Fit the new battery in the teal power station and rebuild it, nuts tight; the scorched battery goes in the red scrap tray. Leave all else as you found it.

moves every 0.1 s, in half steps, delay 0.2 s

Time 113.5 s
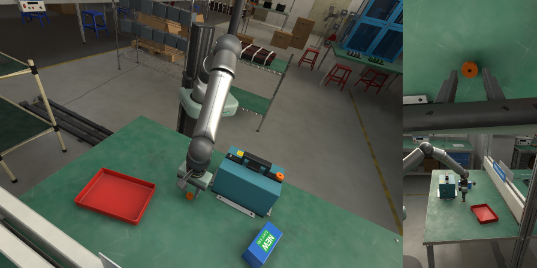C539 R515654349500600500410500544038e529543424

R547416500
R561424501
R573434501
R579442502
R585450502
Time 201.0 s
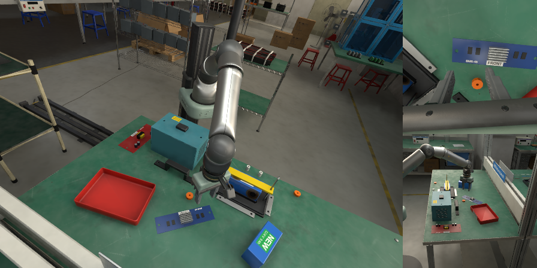C539 R531642339500600500416500445048e534545423

R584466548500466500500
R584466548500468500500
R584468548502468500500
R580470548502468500500
R569472541500472500500
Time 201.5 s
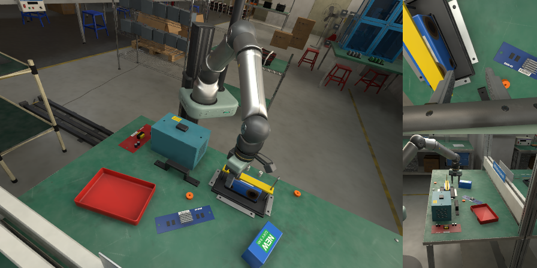C539 R554632353500600500439500421048e542533434

R551480529500480500500
R531488519500488500500
R514496509500494500500
hold
hold
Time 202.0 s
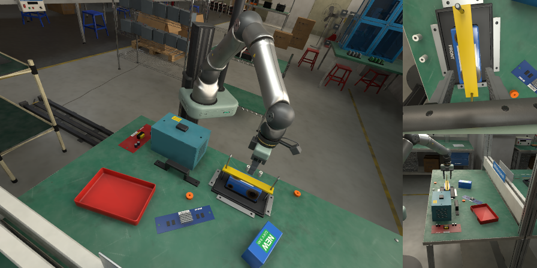C539 R568627362500600500456500410048e545528440

hold
R500514500
R500530500
R498548500
R498560500
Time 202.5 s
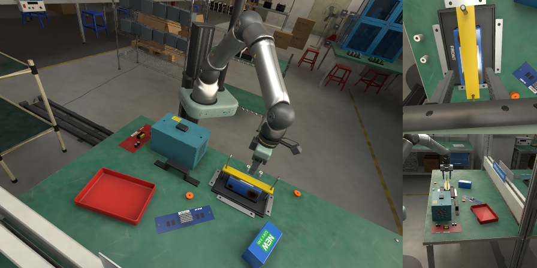C539 R569630362500600500456500410048e546529439

R500556500
R500542500
R500528500
R500520500
hold
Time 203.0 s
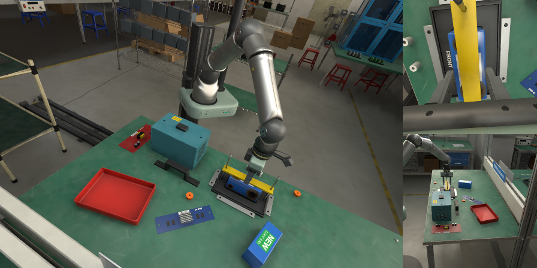C539 R568643362500600500456500410048e547534434

R500502500
R500500500500500500460
R500500500500500500460
R500500500500500500469
hold
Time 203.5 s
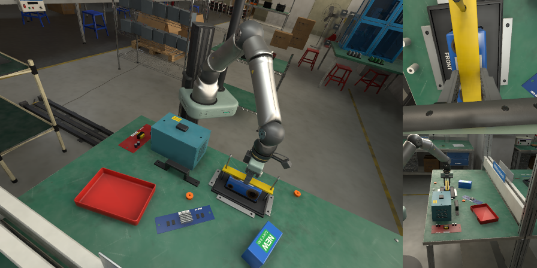C539 R568644362500600500456500410031e547535434

R500498500
R500484500
R500468500
R500464500
R500470500
R500484500
hold
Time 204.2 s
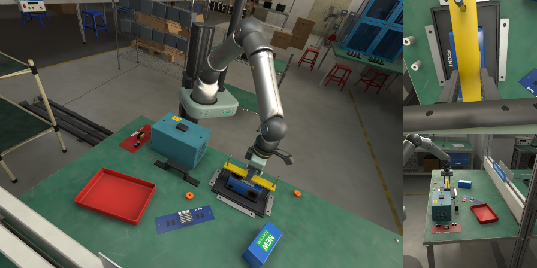C539 R568638362500600500456500410031e546532436

hold
R500480500
R500458500
R500440500
R500430500
